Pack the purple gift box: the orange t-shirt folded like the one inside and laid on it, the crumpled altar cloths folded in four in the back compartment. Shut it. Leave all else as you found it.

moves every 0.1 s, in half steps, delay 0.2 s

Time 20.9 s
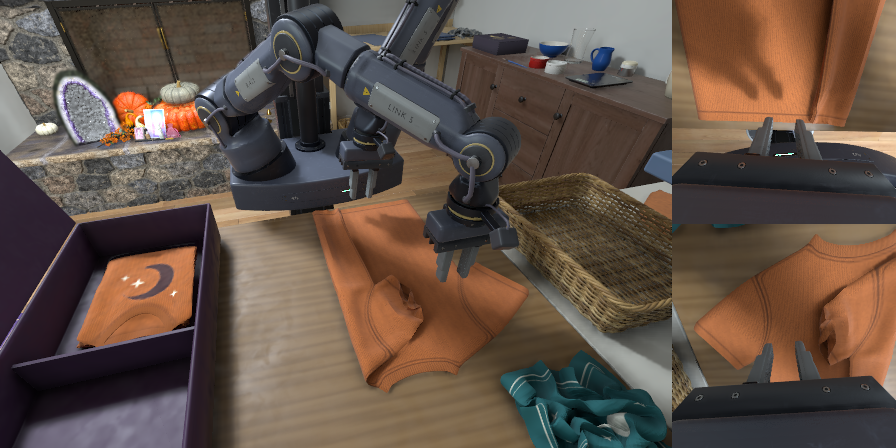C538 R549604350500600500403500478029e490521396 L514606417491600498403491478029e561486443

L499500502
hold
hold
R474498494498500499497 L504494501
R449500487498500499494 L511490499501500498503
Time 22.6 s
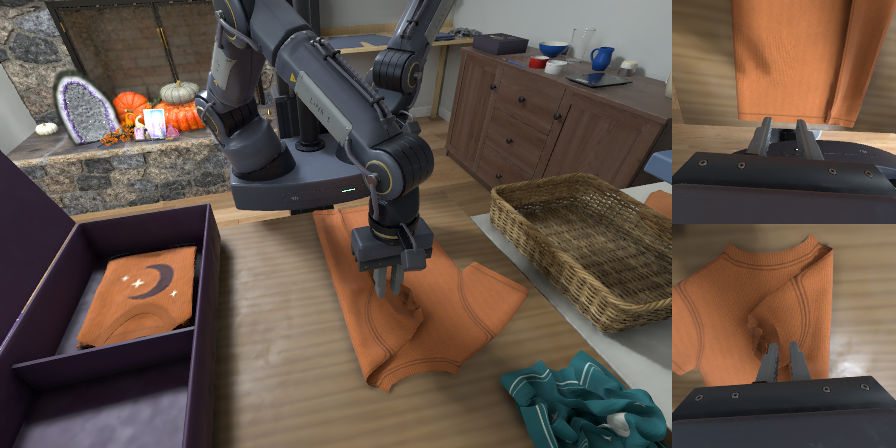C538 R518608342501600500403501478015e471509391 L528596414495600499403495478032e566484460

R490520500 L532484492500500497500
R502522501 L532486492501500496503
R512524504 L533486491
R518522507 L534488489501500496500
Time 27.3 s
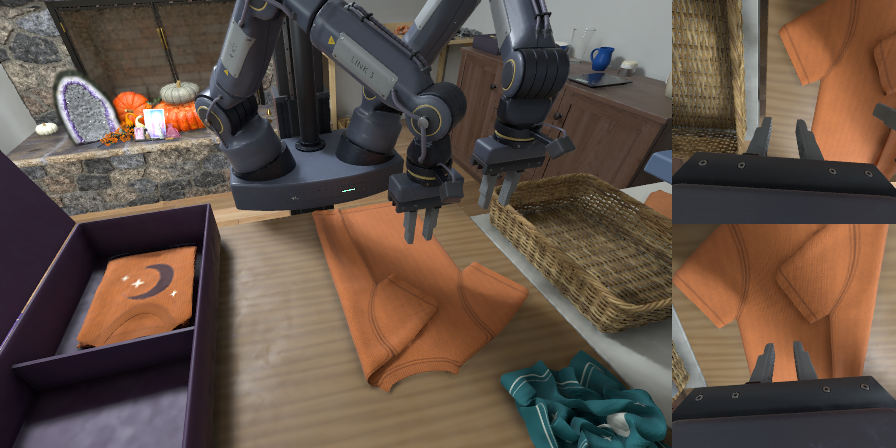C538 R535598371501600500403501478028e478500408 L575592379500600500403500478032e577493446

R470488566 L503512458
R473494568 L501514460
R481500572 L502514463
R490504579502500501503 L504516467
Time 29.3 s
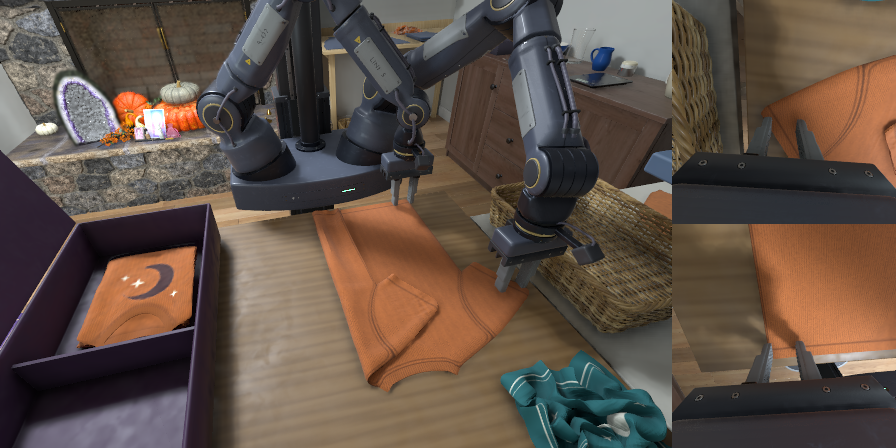C538 R541617424500600501403500478031e491499432 L578617353500600500403500478032e580514418

R497502500 L497500503
R497504500 L496504502
R496506499 L496506502
R496506499 L497506500
R497504500
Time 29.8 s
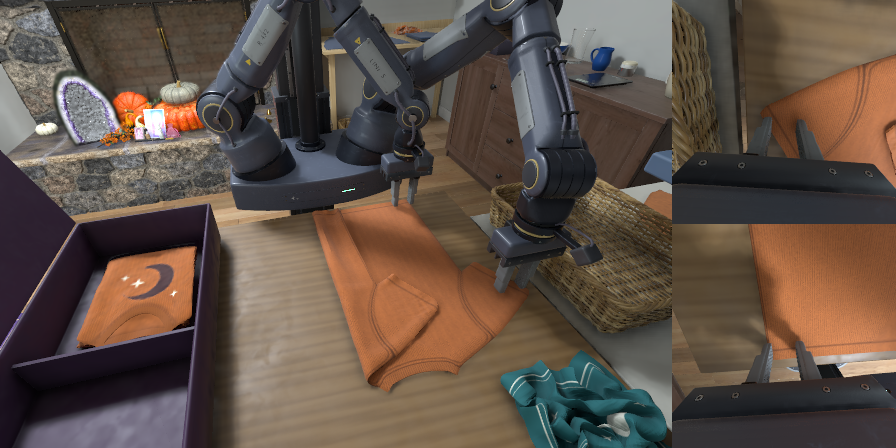C538 R541618423500600501403500478031e491499432 L578618353500600500402500478032e580515418

hold
L497498500500500500497
L497498500500500500496
L496498502500500500508
hold
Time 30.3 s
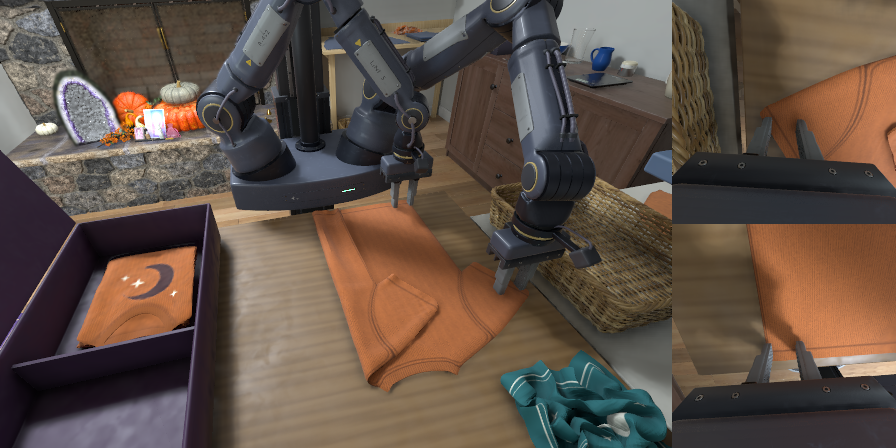C538 R541619423500600501403500478031e492500432 L578619353500600500402500478032e580515417

L499498502
hold
hold
hold
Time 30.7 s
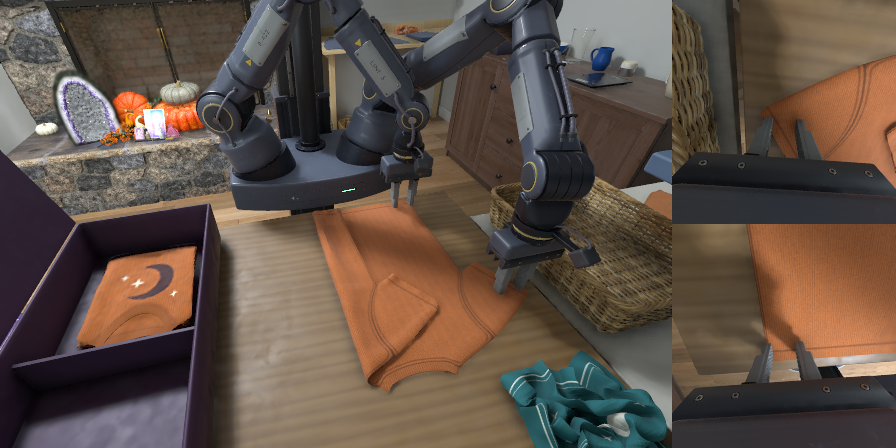C538 R541619423500600501403500478031e491500432 L578619353500600500403500478030e580515417

hold
R497500500 L499500502
R497502500 L499502502
R499504502 L499504502
R499506502 L499506502
R497506500498500499494 L496506502500500500495
R494506501 L494504501
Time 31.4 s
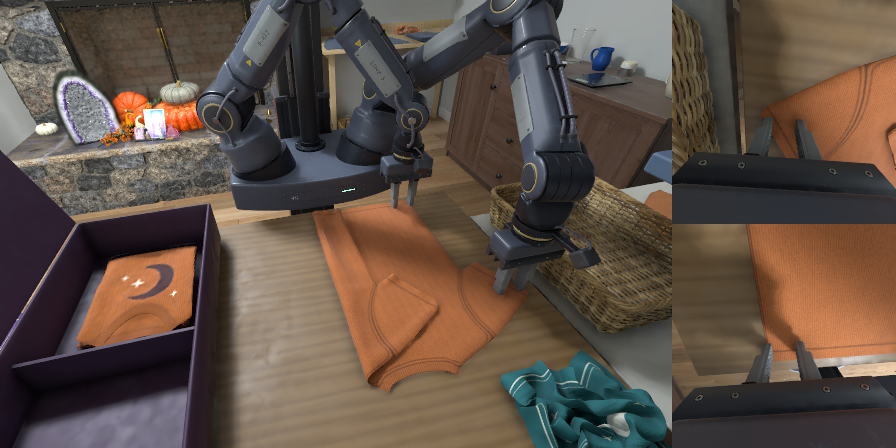C538 R541619423500600501403500478031e492500432 L578619353500600500402500478030e580515417

R493504499500500500490 L492504501500500500490
R488504498 L490504500
R488504498501500498490 L487504500500500500490
R490504500 L489504501
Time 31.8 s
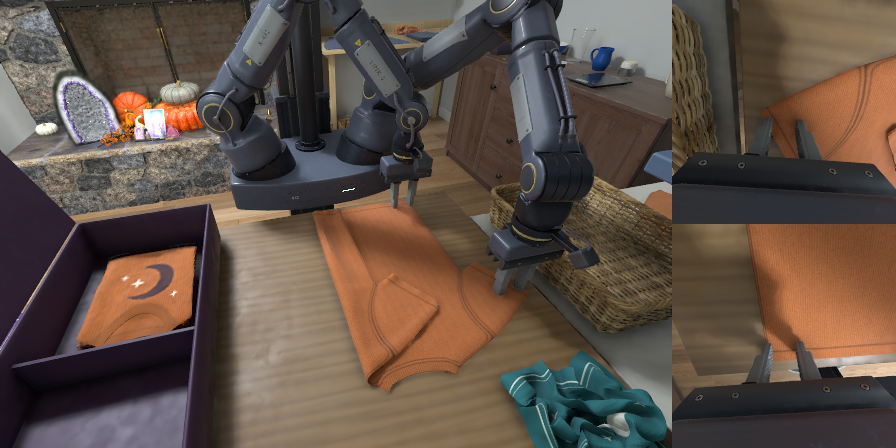C538 R540619423500600500403500478021e491499432 L577619353500600500403500478030e580515417

R490504500500500500493 L489504501
R488504498 L490504500500500500490
R490504500500500500497 L490504500500500500490
R488504498 L489504501502500501490
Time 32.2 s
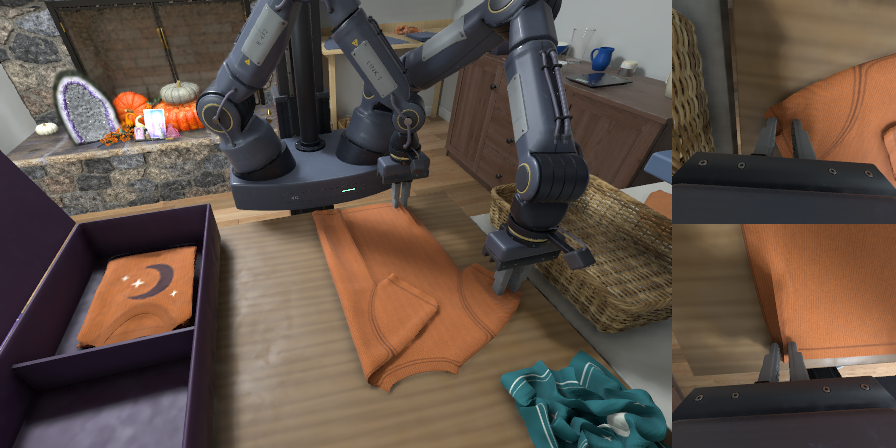C538 R539619423500600501403501477009e491499431 L576619353501600500403500478020e579515416

R490504500 L487504500502500501490
R488504498 L489504501500500500495
R490504500 L490504500500500500495
L493504502500500500495
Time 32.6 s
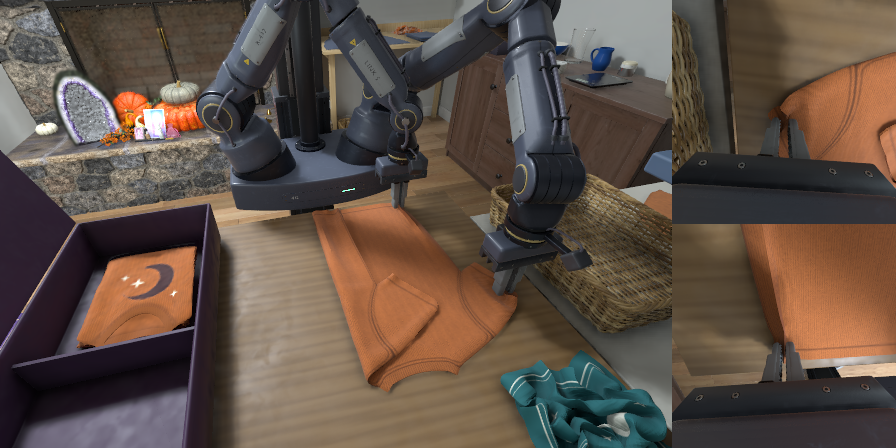C538 R538619422501600501403501477005e490498431 L575619352501600500403501478010e578515416

R494504501
hold
hold
hold
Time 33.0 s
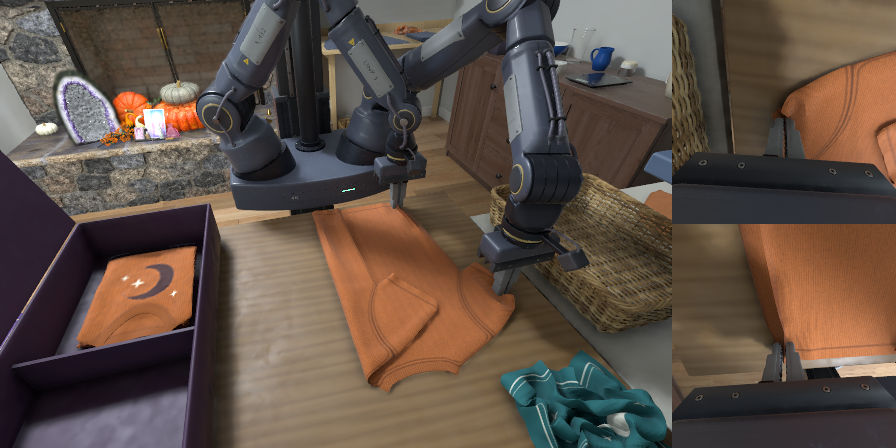C538 R537619422501600501403501477005e490498431 L574619352501600500403501478002e578515416

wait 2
R494500501500500497500 L493486502
R494494501501500496500 L492468501503500497500
R493488499501500496500 L488454498502500494500
R492486501501500496500 L484454497501500493500
R493486502501500493500 L478456498499500494500
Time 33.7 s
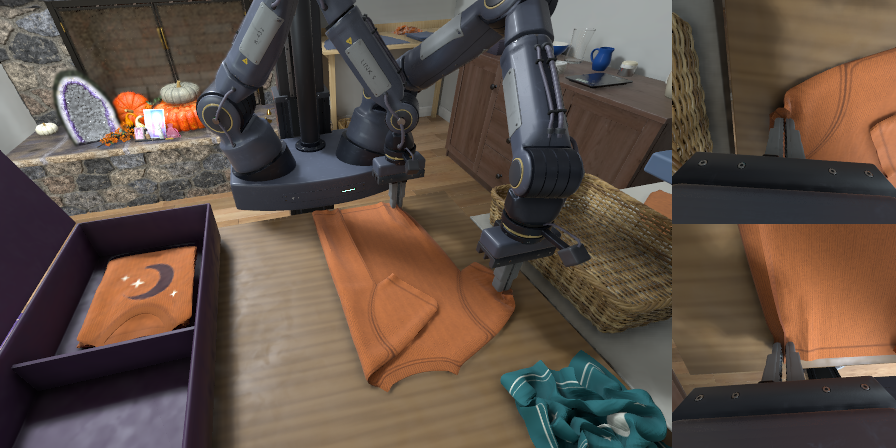C538 R536618422503600501403503478005e488497430 L573614352503600501403503478002e576512417

R492486501501500493500 L474458497501500496500
R490486500501500493500 L471458495502500494500
R488486498 L465460492502500494500
R488488498501500496500 L462466493502500494500
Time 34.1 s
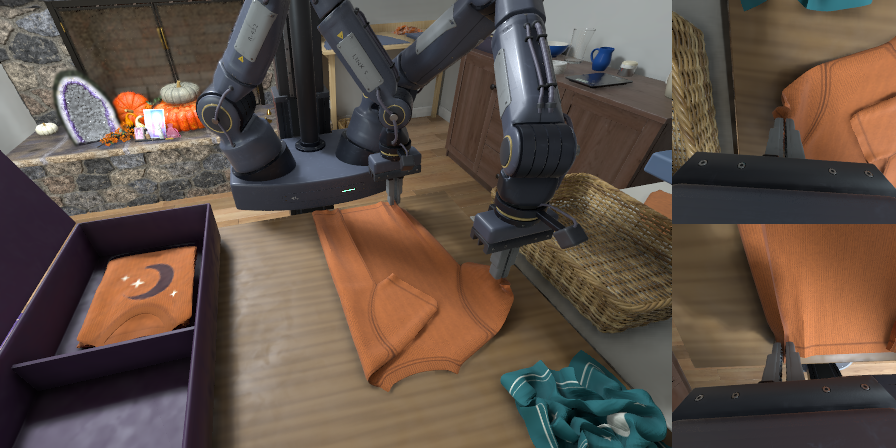C538 R535615422508600502403508477005e484494429 L568605351507600502403507478002e572508418

R488488498502500494500 L461468491502500494500
R486490499502500494500 L458472492502500494500
R484490497501500493500 L454474491499500494500
R483492499501500493500 L451478491499500494500
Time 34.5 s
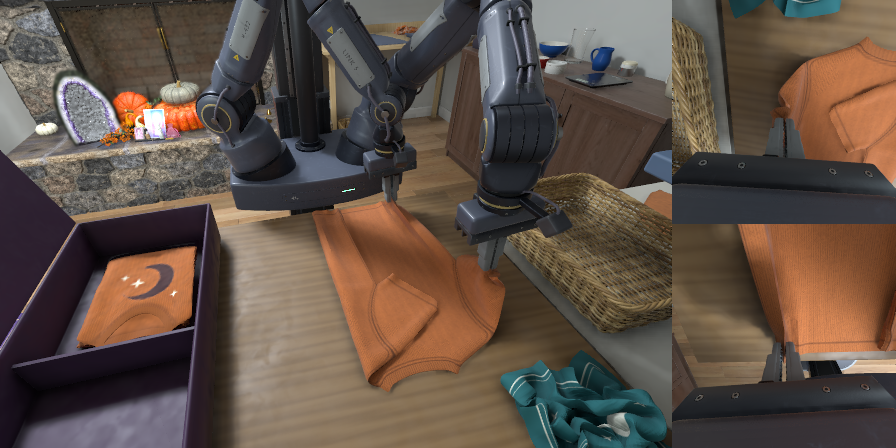C538 R532613421511599503403512478005e480492428 L560599349511599503403511478002e566505416

R484492497 L449482490502500494500
R484494497501500496500 L448486489502500494500
R484494497502500494500 L448490489502500494500
R483496499502500494500 L446494490502500494500
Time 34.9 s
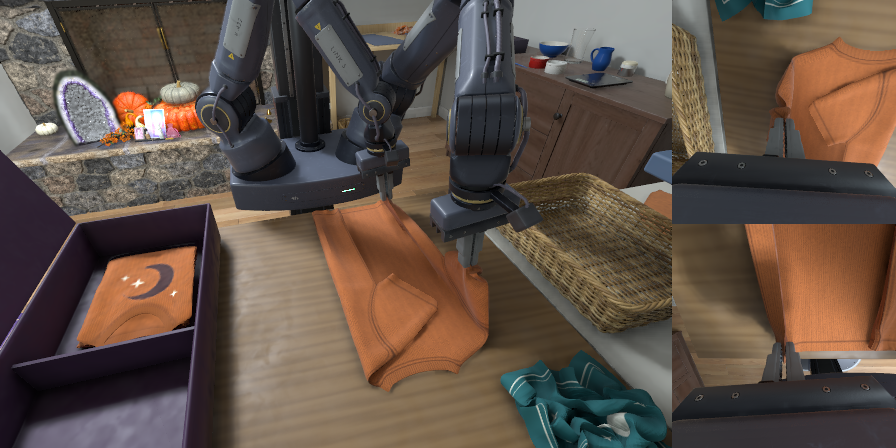C538 R529612421515599503404516478005e476490426 L550595347515599504404516478002e559505414

R483498499502500494500 L446500490499500494500
R484498497501500493500 L446504490499500494500
R484498497501500493500 L450508488501500496500
R484500497 L452512489502500494500e470522473
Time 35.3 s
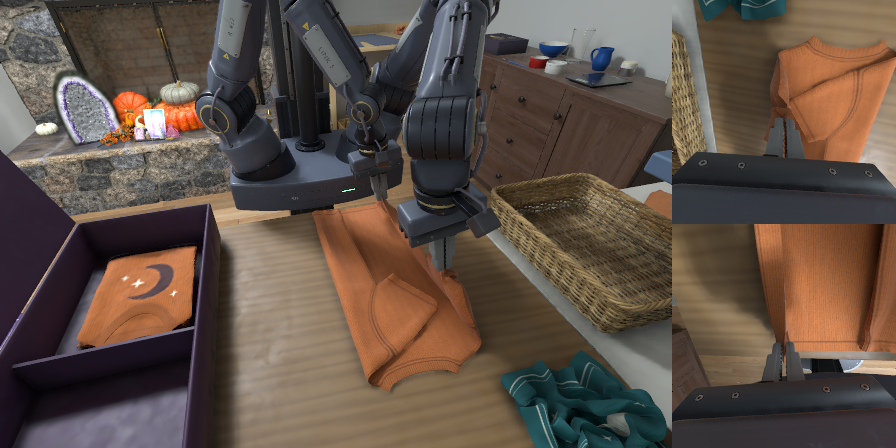C538 R526611420520598505405520478005e471489424 L539595344519598504405520478002e552506410

R484502497501500496500 L454516491502500494500
R486504499501500493500 L455520492502500494500
R487506500501500493500 L458522492499500494500
R488506498502500494500 L459528493499500494500
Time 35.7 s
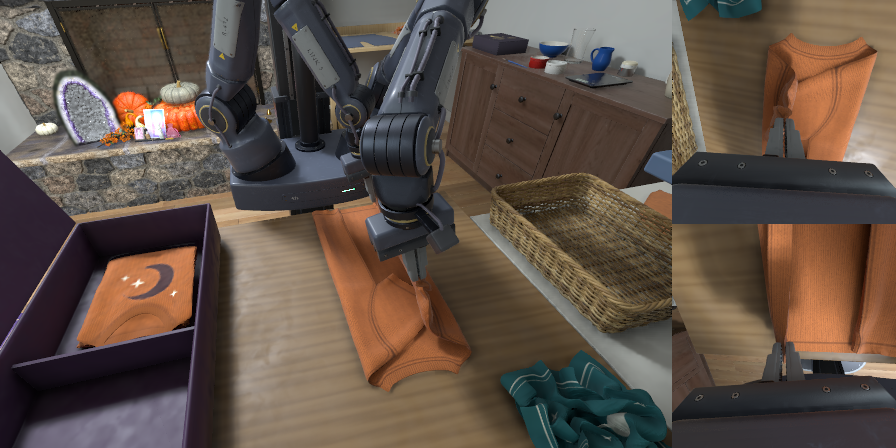C538 R523612419524597505406524478005e468488421 L529598342523597506405524478002e545510404

R490506500501500496500 L467530494501500496500
R490508500501500496500 L471534495502500494500
R492510501502500494500 L473534496501500493500
R493510499502500494500 L477538497
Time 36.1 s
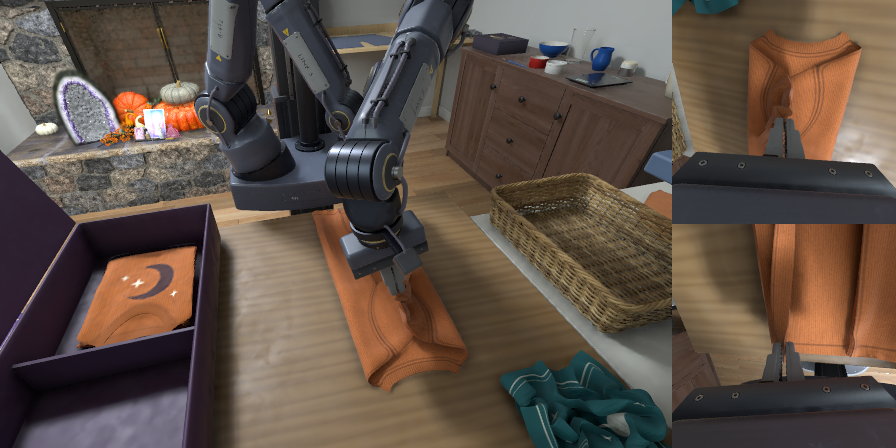C538 R521613419527596506407528478005e467489418 L522605340527596507406528478002e538516400

R494510501501500493500 L484538497501500496500
R496512502499500494500 L490540500502500494500
R497512500501500496500 L493538499501500493500
L497526500
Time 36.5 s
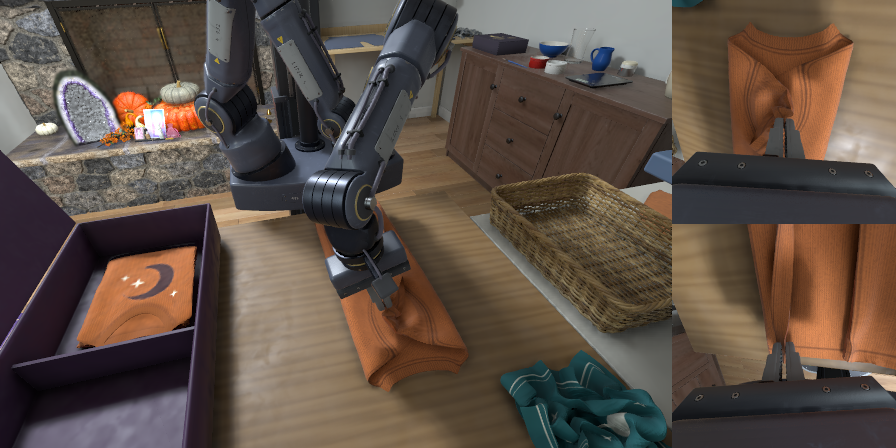C538 R520616419532595507408533479005e466490414 L518613340531595508408532479002e533521397

R499502502500500497500 L499508502
hold
hold
hold
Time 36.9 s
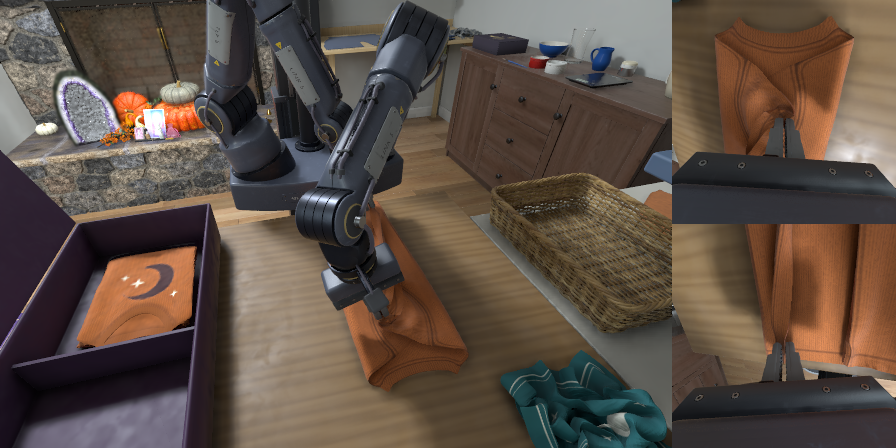C538 R520617419534594507409534479005e467491413 L518616340533594508408534478002e531523396

hold
R502500501 L502500501
L503500503
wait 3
R503498503499500504505 L499500502502500501505
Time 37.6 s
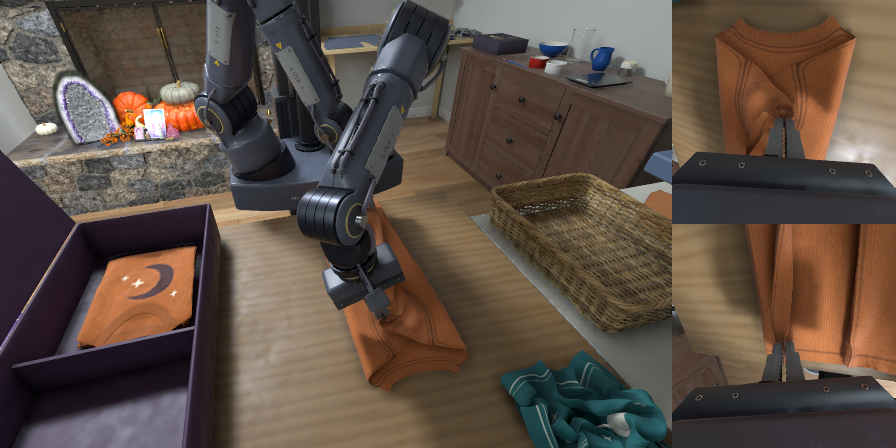C538 R520617418534594507409534479005e467491413 L518617340533594508408534478002e531523396

R507498503498500509513 L499498502500500503508
R509498505498500509500
R507498503498500509519 L499496502499500502513
R506498502497500510500 L497498500499500502500
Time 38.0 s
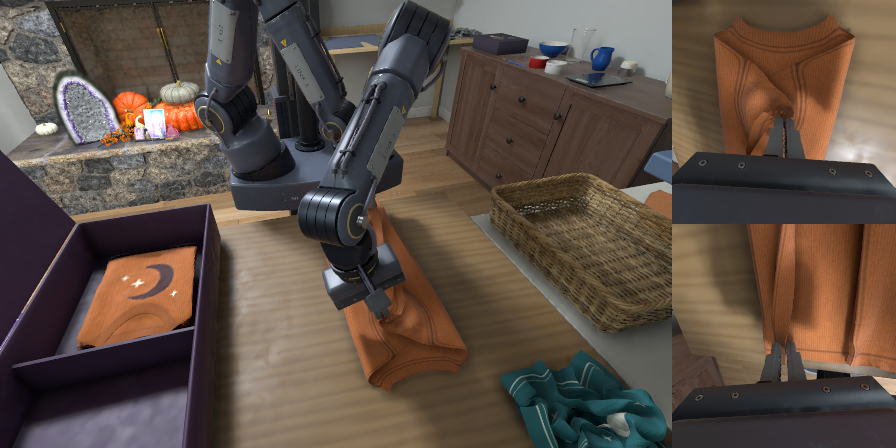C538 R521617419529595507407530478018e469490416 L518616340532595508408533479010e532523396

R504498501497500510509 L496496502497500503505
R503498503498500509500 L496496502
R500498503498500509503 L496494502500500503500
R499500502497500510500 L490494500501500506500
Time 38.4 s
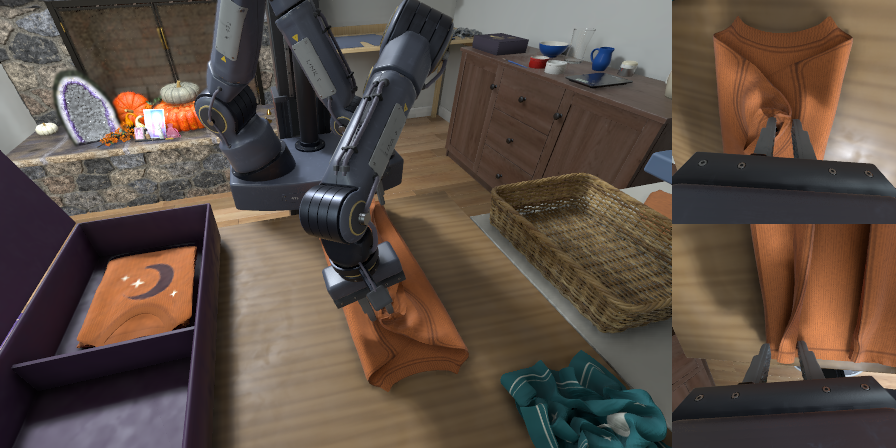C538 R522616419523597505405523478035e472490420 L518616340530595507407531478020e532522396

R499502502496500515504 L487494500498500509500
R496504502496500515500 L481494498497500510500
R494504501496500515500 L480492499497500510500
R491502498496500515500 L483492499497500510500
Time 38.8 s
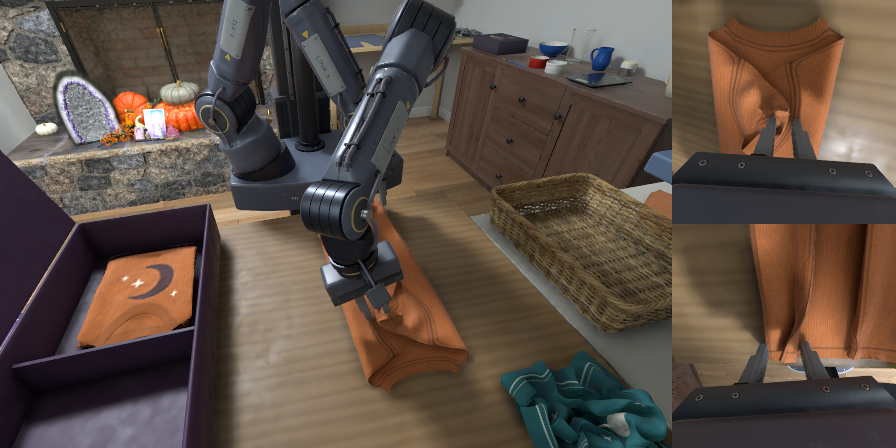C538 R522617419513599503404514477042e476491425 L515615339525597506406526478020e534522396

R490500500497500513500 L487490503497500510500
R487500500498500509500 L495484506497500510500
R484500497499500504503 L501478508498500509500
R477500497 L506472512498500509500
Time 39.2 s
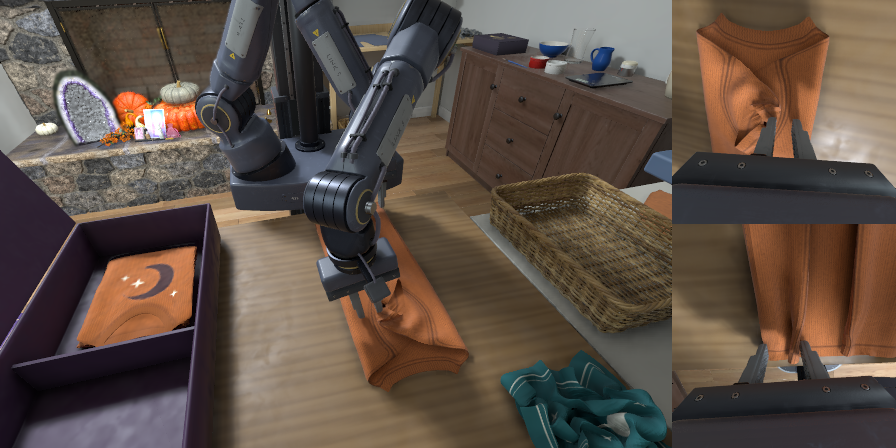C538 R520617419504600501403505477043e479491428 L513613339518598504404518478020e536519398

R473500496499500502500 L507470513498500509500
R470500496 L508472512498500509500
R468500495499500502497 L510478513498500509500
R465500492500500503500 L513484513498500509500
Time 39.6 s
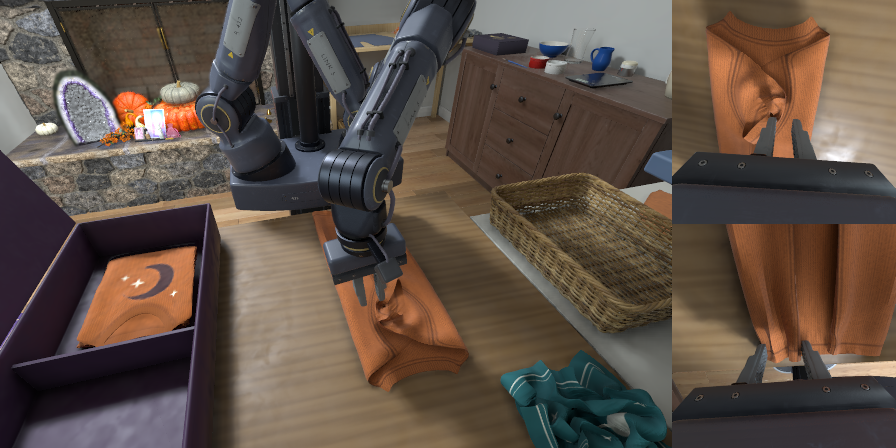C538 R515617418503600500403503477046e477490428 L514608341511599503403512477020e542514401

R465500492499500504496 L514492511498500506500
R467500494497500503490 L517498511499500504500
R468500495499500502503 L518498512499500504497
R469498493 L523498513499500504500e531496510
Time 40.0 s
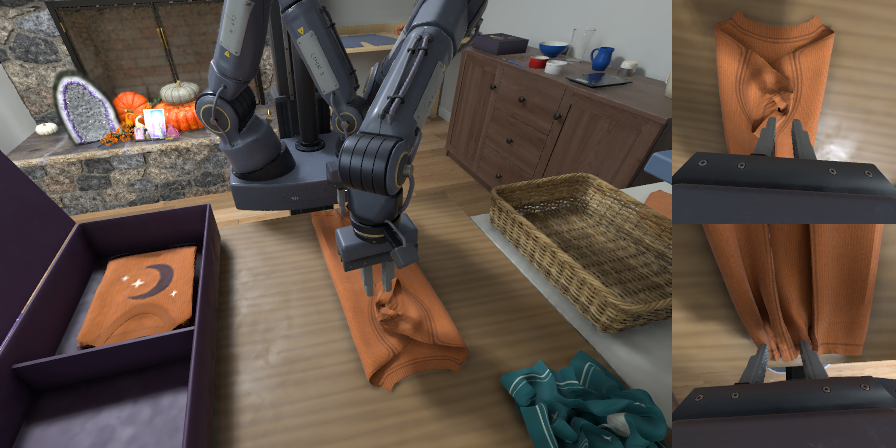C538 R508618416501600500403501477036e474489427 L517606344507600502403507477020e547511404

R472496493500500503506 L527500514499500504500
R476490491 L531500515499500504500
R479482491499500502493 L532500518499500504500
R479470488 L535500518499500504500
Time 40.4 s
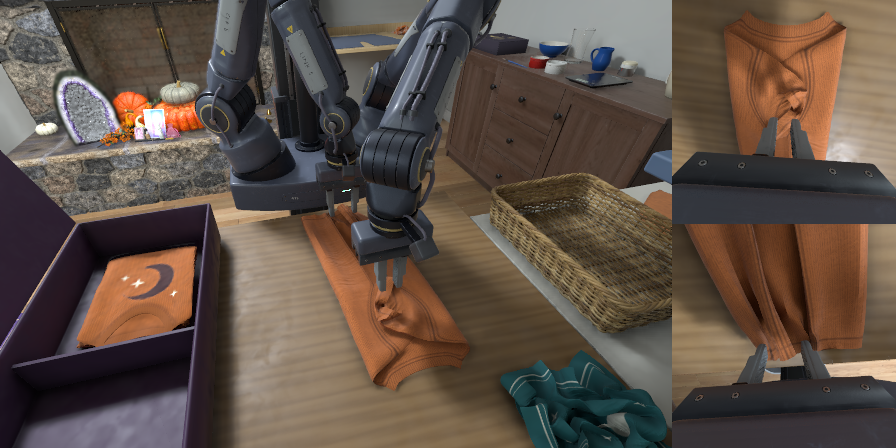C538 R502617414500600500403500477045e471487426 L523606346503600501403503477017e553510407

R479460488500500500496 L537502517
R480454486 L542502518499500504500
R484456487 L539504519499500504497
R491470492 L524502512
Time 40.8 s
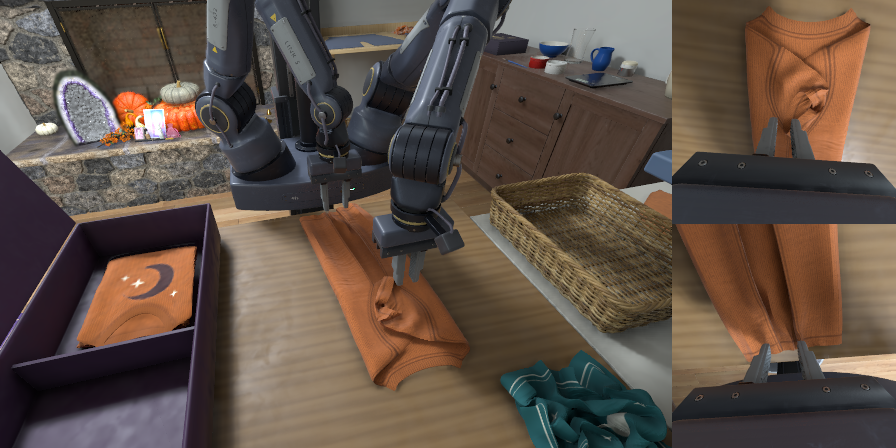C538 R498609411500600500403500477035e461483427 L531607350500600500403500477017e559508411

hold
L500498500
hold
hold
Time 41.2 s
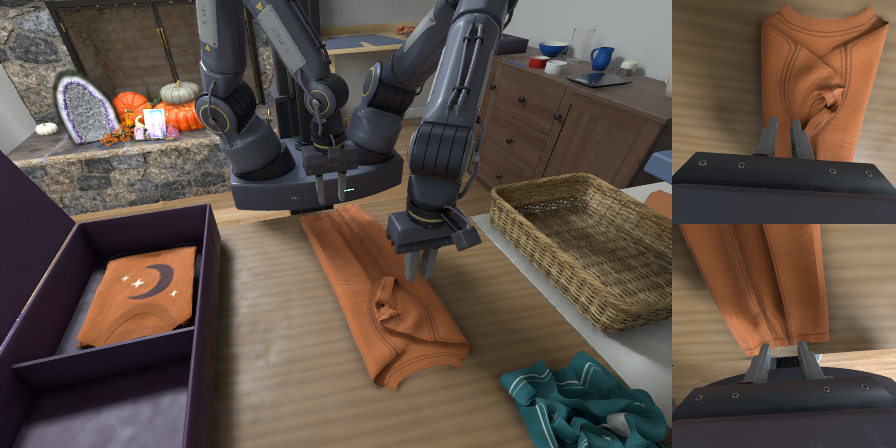C538 R497606410500600500403500477035e456482428 L534607351499600500403499477014e562507412

hold
R499504502500498500509
R496508502500496500523
R496512502500496500500
R496512502500496500540
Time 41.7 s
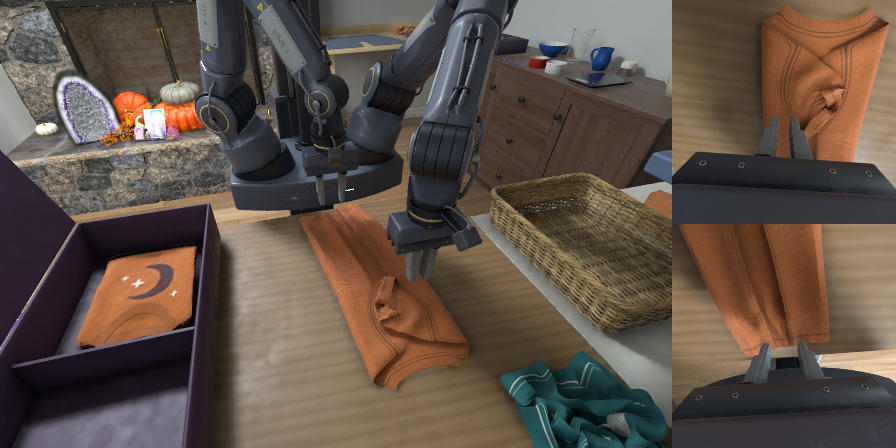C538 R497607410500600500403500476035e457482427 L534607351499600500403499477014e562507412

R496514502500494500500
R495516503498494499523
R496518502498494499500
R499518502500496500500
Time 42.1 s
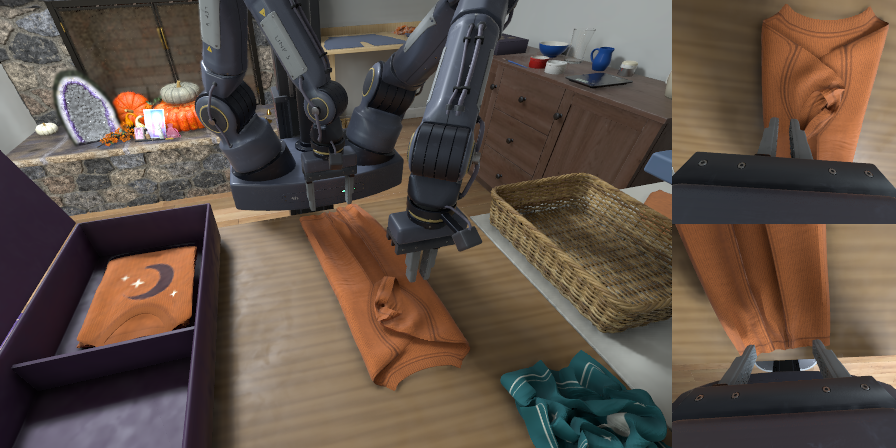C538 R496610410500600500404500472084e460483426 L534607351499600500403499477014e562507412

R499518502
R499516502
R499514502
R499514502
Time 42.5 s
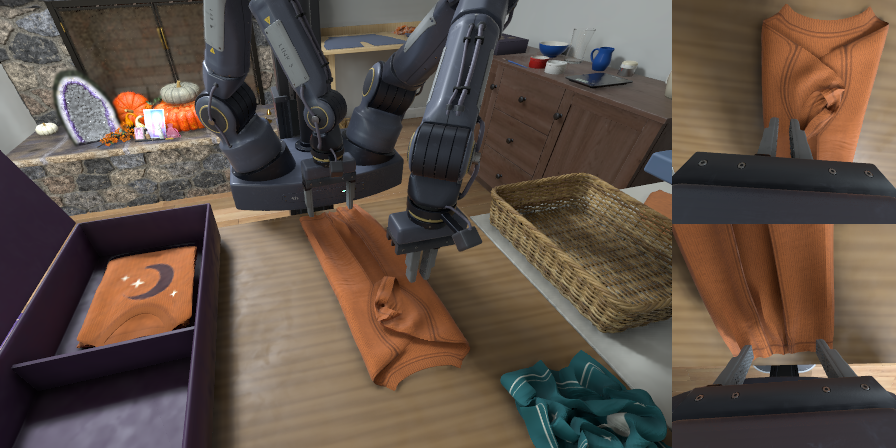C538 R496614410500600500404500471084e463485424 L534607351499600500403499477014e562507412

R499512502
R499510502
hold
hold
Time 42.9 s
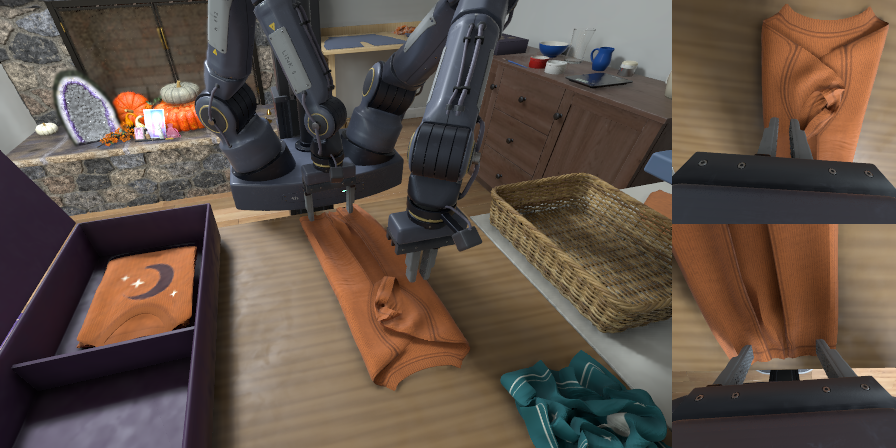C538 R496616410500600500404500471084e466486423 L534607351499600500403499477014e562507412

R499500502
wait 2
R499502502
R499506502
R499508502
R499508502
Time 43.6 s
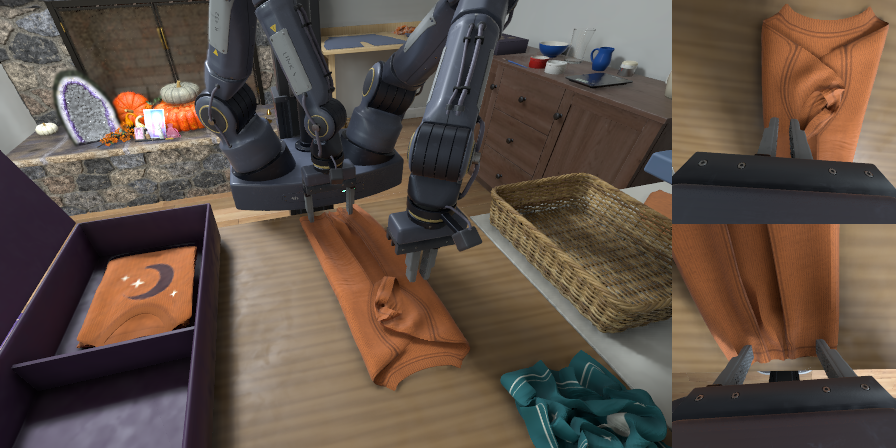C538 R496617410500600500404500471084e467487423 L534607351499600500403499477014e562507412

R499508502
R500508500
R499498502
hold
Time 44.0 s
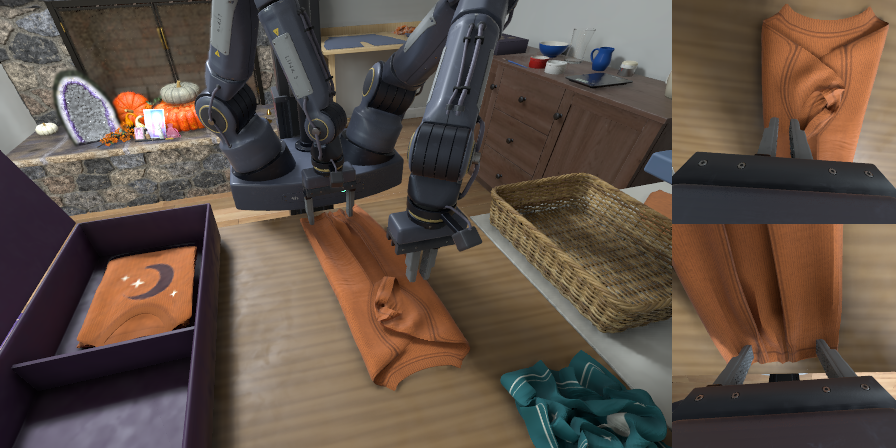C538 R496619410500600500404500471084e468488422 L534607351499600500403499477014e562507412

hold
hold
hold
hold
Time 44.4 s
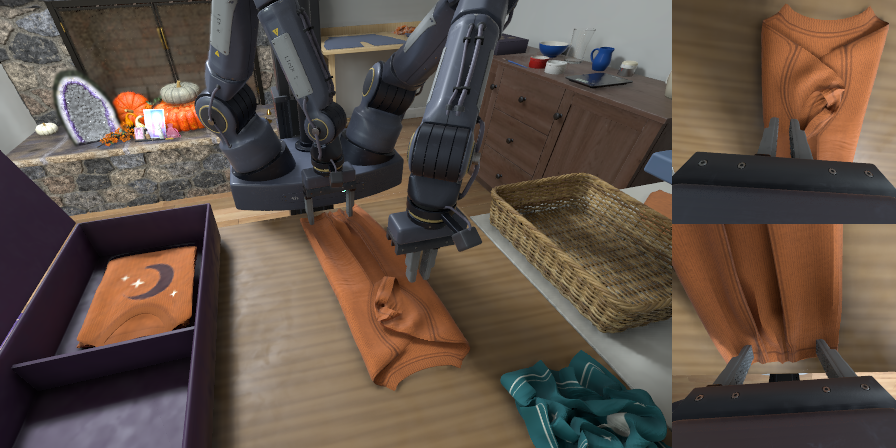C538 R496618410500600500404500471084e468487422 L534607351499600500403499477014e562507412

hold
R500500500
R500500500500500500505
R502500501
R503500503500500500509
R505502504
R505502504500500500504
R506500502
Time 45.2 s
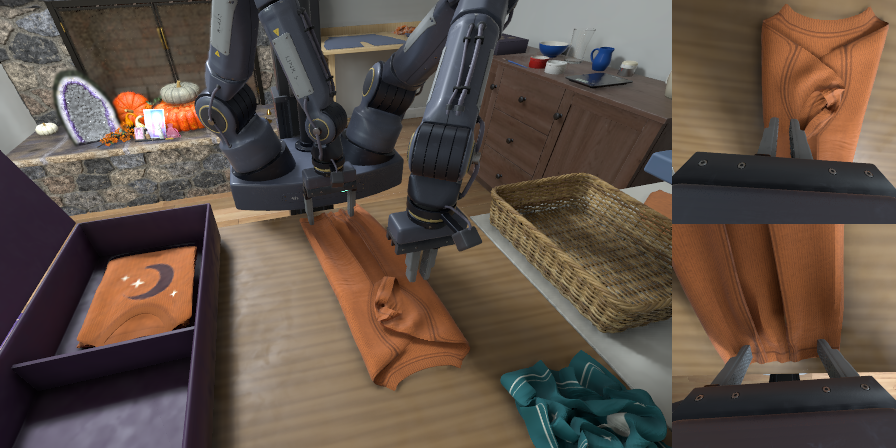C538 R496618410500600500404500471093e468488422 L534607351499600500403499477014e562507412

R504500501498500499505
R503500503
R503502503500500500504
R505500504
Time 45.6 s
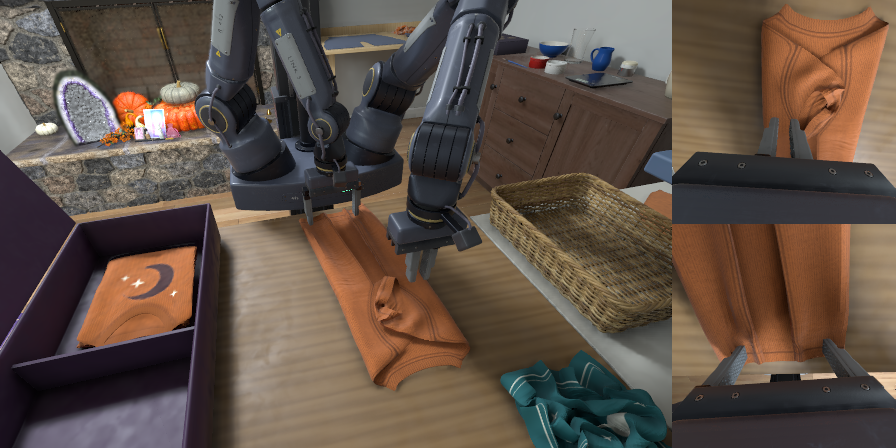C538 R498618411500600500404500471102e469488423 L534607351499600500403499477014e562507412

R503500503500500500504
R505500504
R503502503
hold
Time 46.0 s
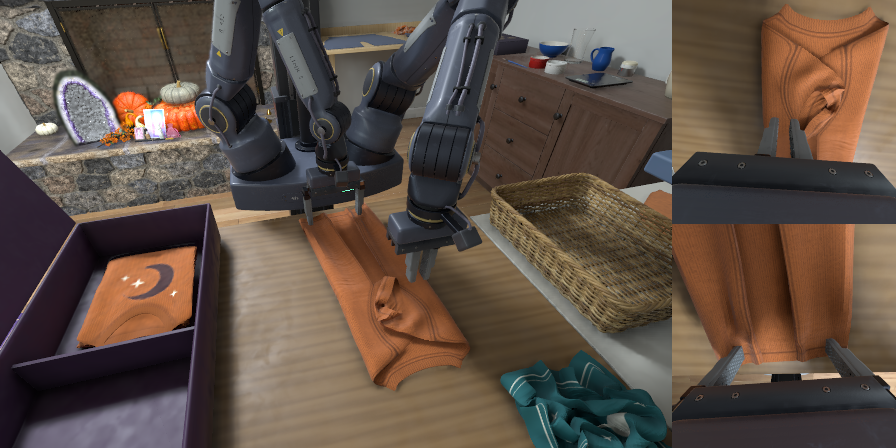C538 R498619411500600500404500471109e469488423 L534607351499600500403499477014e562507412

R502500501
hold
hold
hold
L504510498
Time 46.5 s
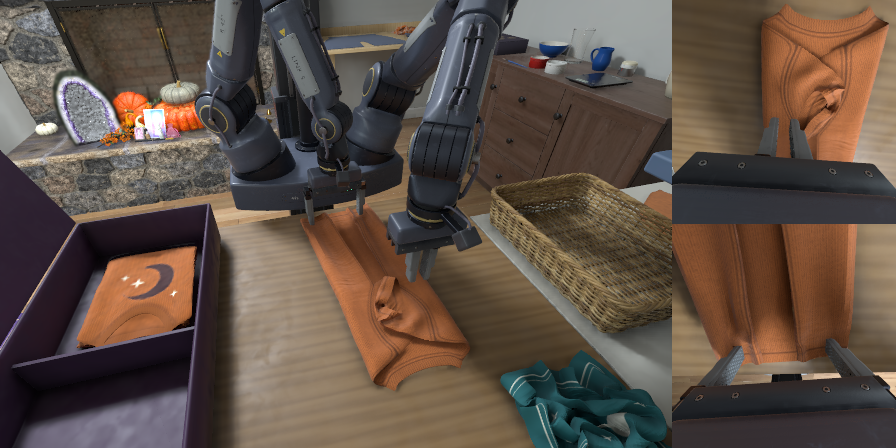C538 R499619411500600500404500471109e470488423 L534607351499600500403499477014e562507412

L508520496
L509526495
L505522497500500497500
L503520497
L500516497
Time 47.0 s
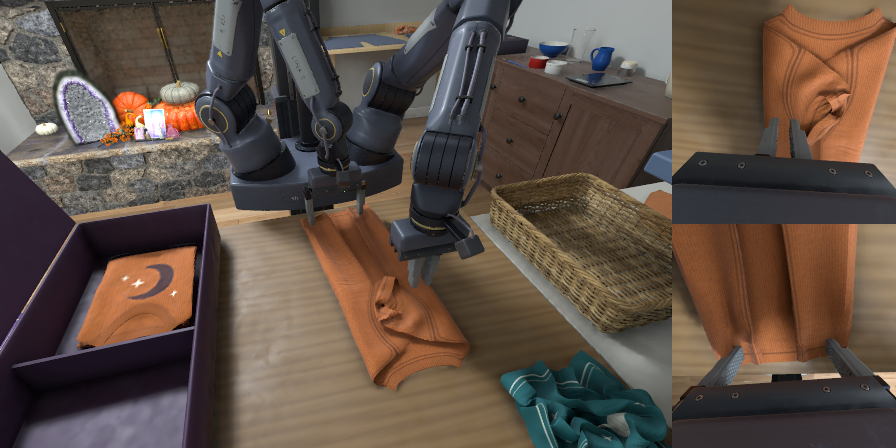C538 R499619411500600500404500471109e470488423 L536611350499600500403499477014e562510410

L497514497
L493510499
L488508498
L484506497
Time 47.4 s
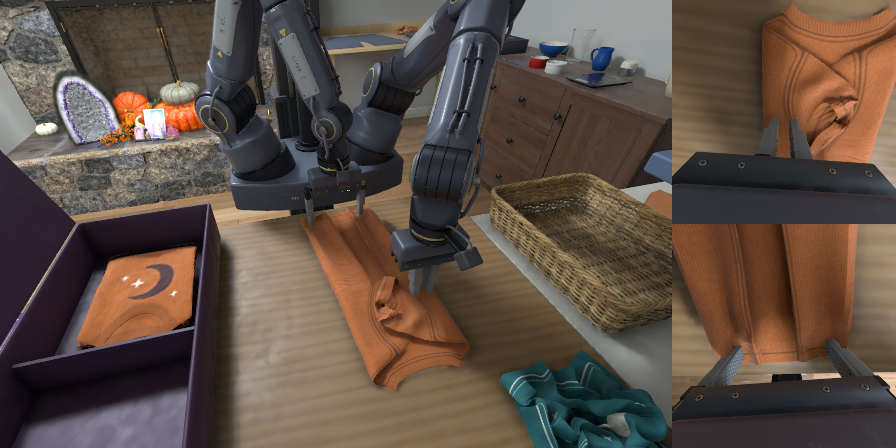C538 R499619411500600500404500471109e470488423 L536615349500600500403500477014e561512408

L481504495
L478502495
L478500495
L475498496
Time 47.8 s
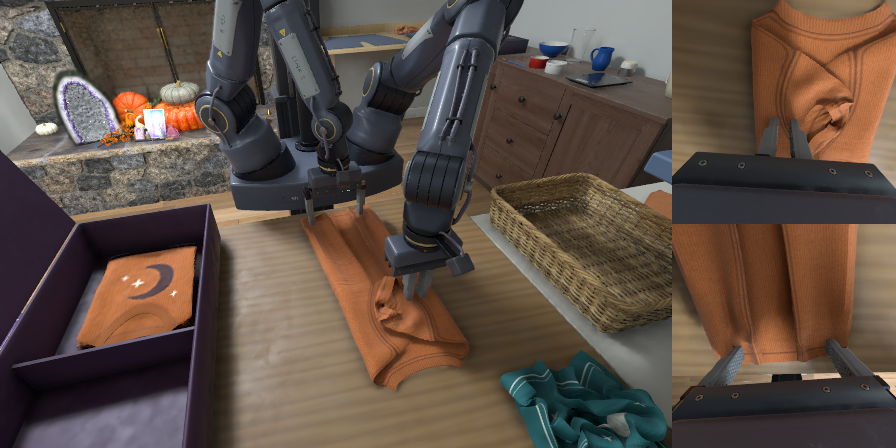C538 R499619411500600500404500471109e470488423 L533616348500600500403500477014e559513406

L474498494
L469498493
L469498493
L469498493
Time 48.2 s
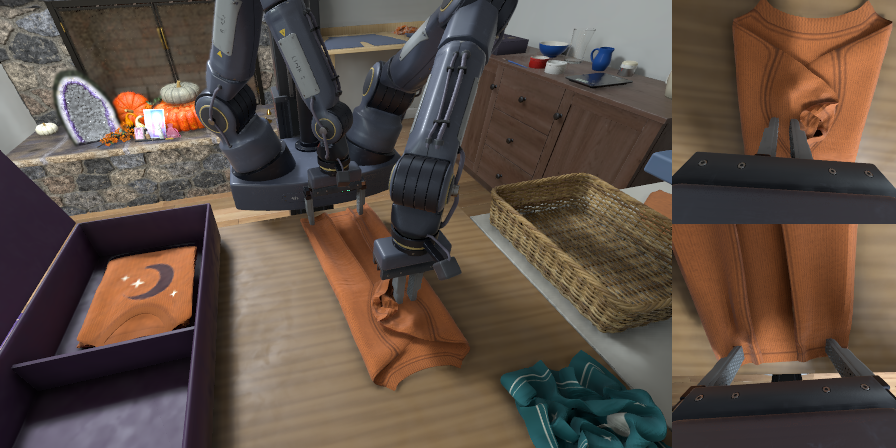C538 R499619411500600500404500471109e470488423 L528616347500600500403500477014e555514404

L471500495
L471498495
L472498493
L471498492
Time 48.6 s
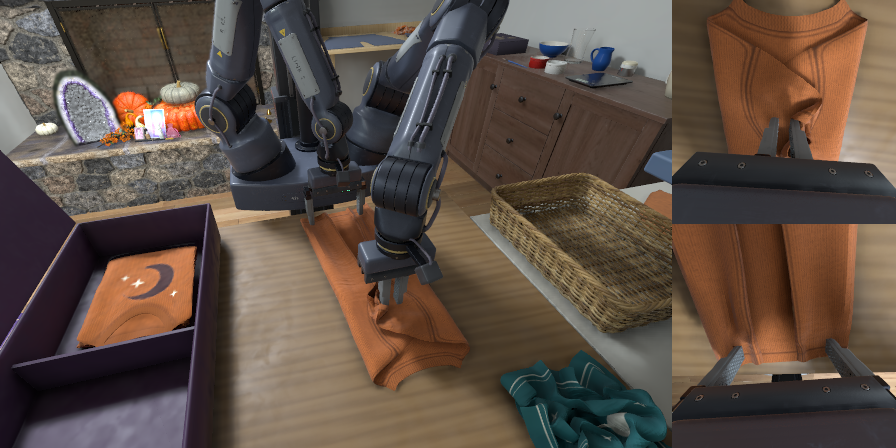C538 R499619411500600500404500471109e470488423 L521616345500600500403500477014e552515403

L469500490
L468500492
L468498492
L469498493
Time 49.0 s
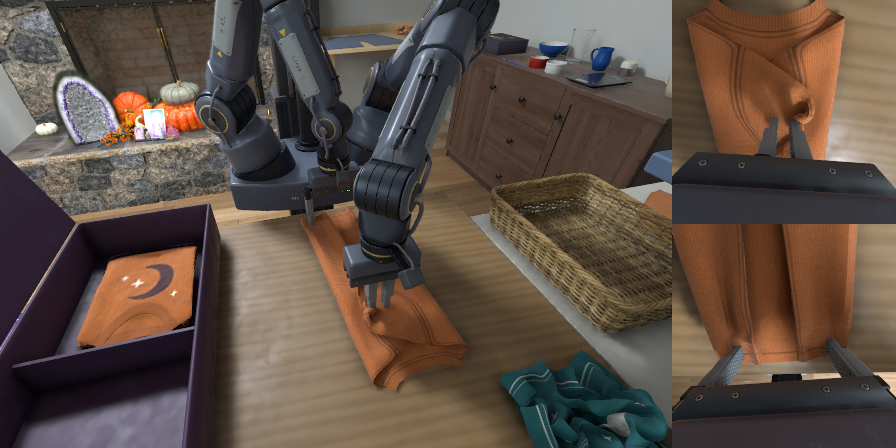C538 R499619411500600500404500471109e470488423 L515616343500600500403500477014e547516401

L472498493
L477500494
L481500495
L485496496
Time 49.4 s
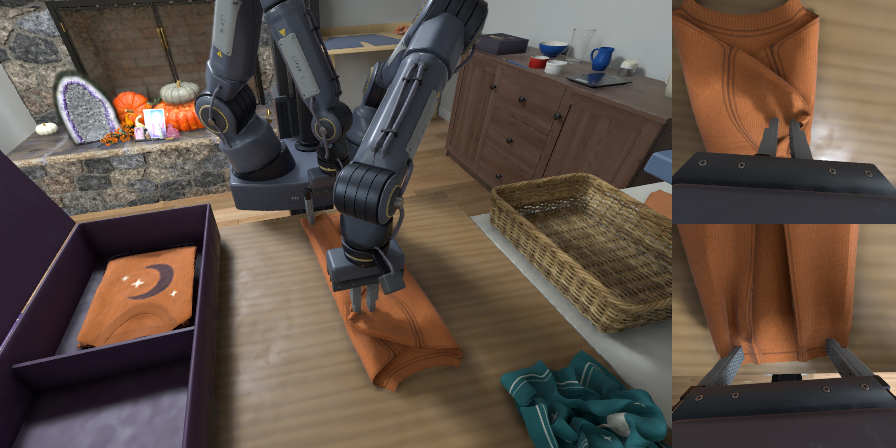C538 R499619411500600500404500471109e470488423 L509616341500600500403500477014e544518399

L489488494
L493482492
L497472487
L501462486
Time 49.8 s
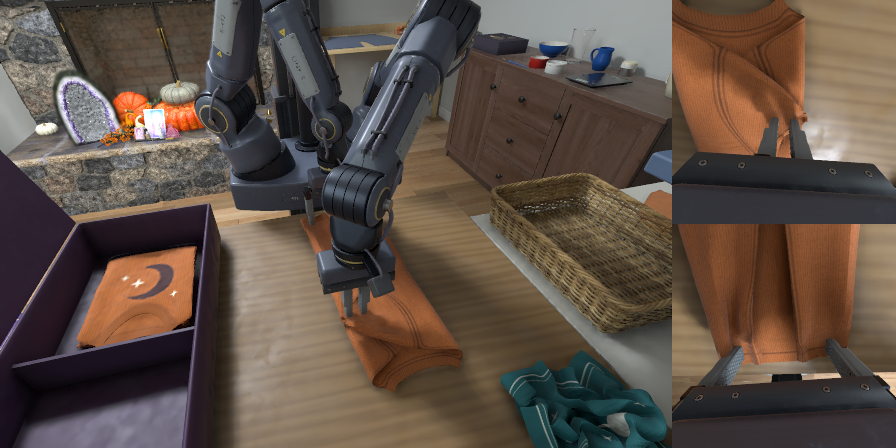C538 R499619411500600500404500471109e470488423 L507615340500600500403500477014e542518399

L504454483
L504454483e506498502
L502470491
L501490498
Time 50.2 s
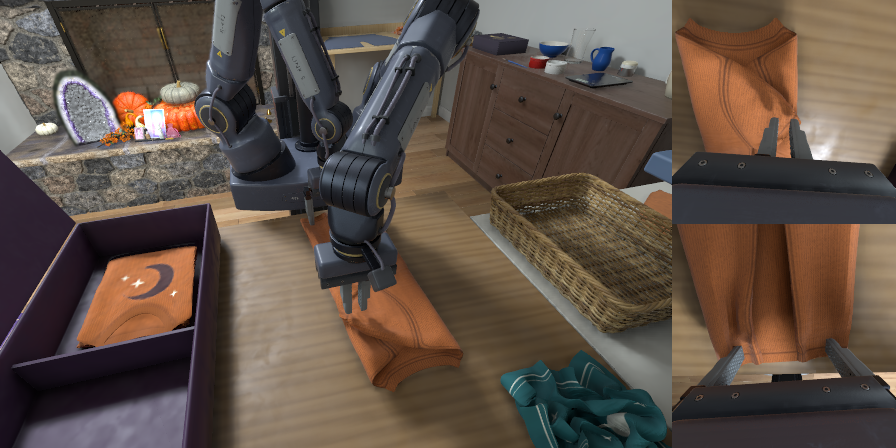C538 R499619411500600500404500471109e470488423 L507607336500600500403500477014e542517399

hold
hold
R500486500500498500500 L509494502500504500500
R498470499500494500500 L517490501500510500503
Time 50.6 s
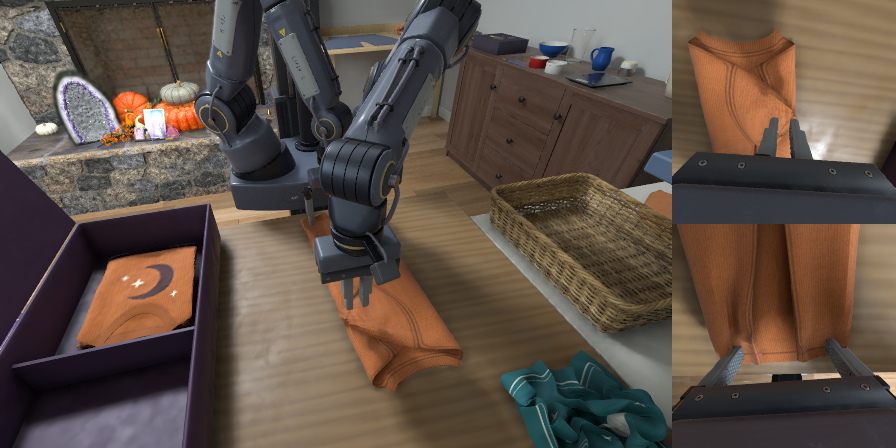C538 R499619411500600500404500471109e470488423 L507605335500600500403500477014e542517399

R500458497500492500500 L523488500500514500500
R498456496500492500500 L524488502500514500504
R498460493500492500500 L526486503500516500500
R498466490500488500491 L527486501500516500500
